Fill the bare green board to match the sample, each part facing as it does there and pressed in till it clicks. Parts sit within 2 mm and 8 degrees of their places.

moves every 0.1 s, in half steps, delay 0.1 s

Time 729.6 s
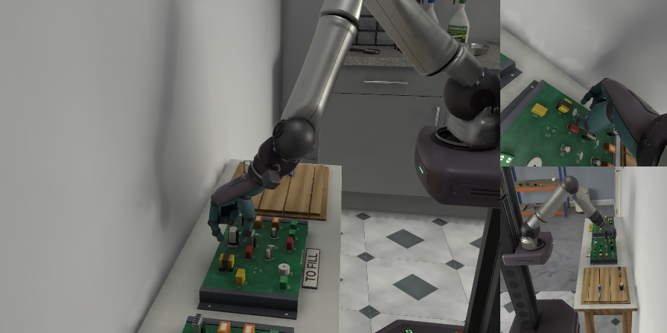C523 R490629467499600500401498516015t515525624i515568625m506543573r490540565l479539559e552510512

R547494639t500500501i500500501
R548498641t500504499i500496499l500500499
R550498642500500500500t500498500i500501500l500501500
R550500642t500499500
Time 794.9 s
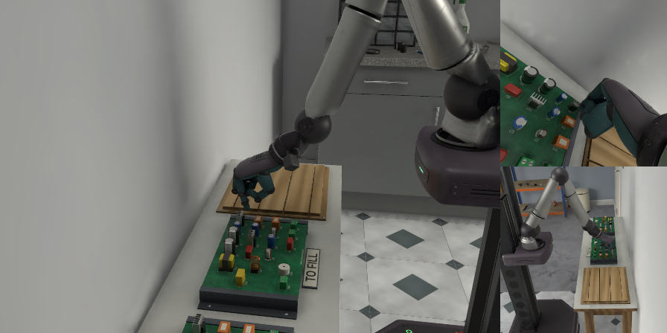C523 R499631502491599510402490516000t521544580i517549625m506544574r490540566l478538559e565501500

R522522499
R511520500
R507520501
R508520503
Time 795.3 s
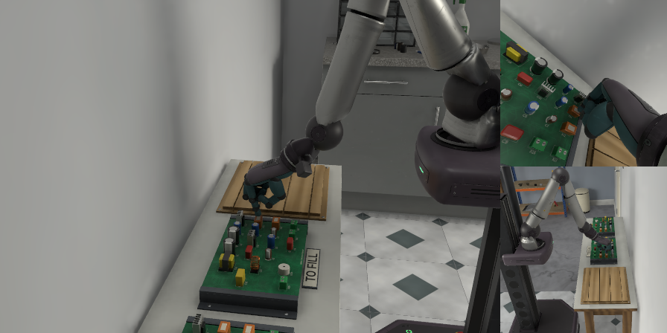C523 R504634501491599510402490516000t521544580i517548624m506544574r490540566l478538559e563502501

R509522505
R511528506
R511530506
R513532505
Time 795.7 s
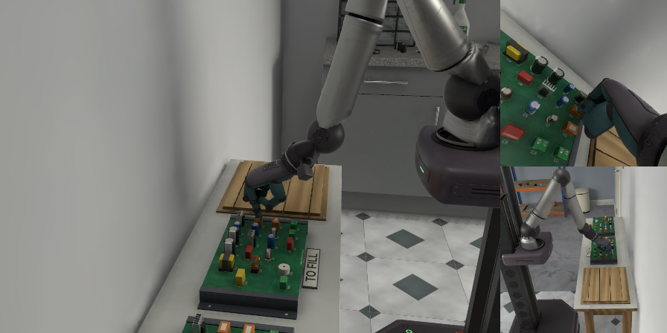C523 R504635501489599510402488516000t521544580i517546624m506544574r490540566l478538559e561503501

hold
hold
R513532505i500503501
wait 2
R510524502
